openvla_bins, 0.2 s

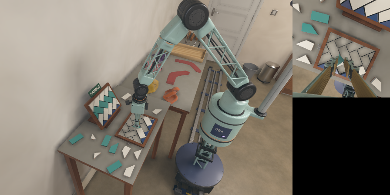R -64 187 1321, -9 74 66, 13 -65 75, 26. Base. Camera 1084, 10 -76 -65

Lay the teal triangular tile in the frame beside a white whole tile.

111 154 106 126 151 146 30 128 128 128
